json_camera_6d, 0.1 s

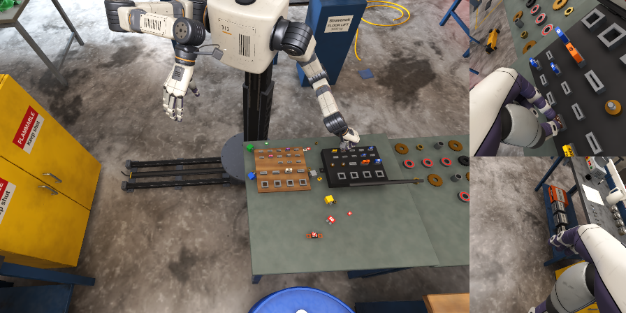R -155 -168 846, 4 50 86, -46 78 -43, 96, tips 15 -12 123, 21 106 124, 4 106 125, -13 107 122, -28 104 102. L 529 -41 1228, 4 49 87, -100 6 1, 0, tips 15 -38 124, 16 -55 125, 6 -44 75, -10 -40 66, -22 -39 59. Base. Camera 2019, -4 -50 -86
{"right": {"position": [-0.155, -0.168, 0.846], "rotation": [0.886, 0.380, -0.266, -0.462, 0.775, -0.431], "gripper": 0.096, "thumb": [0.015, -0.012, 0.123], "index": [0.021, 0.106, 0.124], "middle": [0.004, 0.106, 0.125], "ring": [-0.013, 0.107, 0.122], "little": [-0.028, 0.104, 0.102]}, "left": {"position": [0.529, -0.041, 1.228], "rotation": [0.044, 0.869, -0.493, -0.998, 0.058, 0.013], "gripper": 0.000, "thumb": [0.015, -0.038, 0.124], "index": [0.016, -0.055, 0.125], "middle": [0.006, -0.044, 0.075], "ring": [-0.010, -0.040, 0.066], "little": [-0.022, -0.039, 0.059]}, "base": [0.000, 0.000, 0.000]}

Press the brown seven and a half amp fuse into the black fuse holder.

{"right": {"position": [-0.153, -0.166, 0.844], "rotation": [0.886, 0.382, -0.263, -0.462, 0.775, -0.430], "gripper": 0.096, "thumb": [0.015, -0.012, 0.123], "index": [0.021, 0.106, 0.124], "middle": [0.004, 0.106, 0.125], "ring": [-0.013, 0.107, 0.122], "little": [-0.028, 0.104, 0.102]}, "left": {"position": [0.529, -0.039, 1.233], "rotation": [0.045, 0.872, -0.487, -0.998, 0.055, 0.008], "gripper": 0.000, "thumb": [0.015, -0.038, 0.125], "index": [0.015, -0.056, 0.126], "middle": [0.006, -0.044, 0.075], "ring": [-0.010, -0.040, 0.066], "little": [-0.021, -0.039, 0.060]}, "base": [0.000, 0.000, 0.000]}
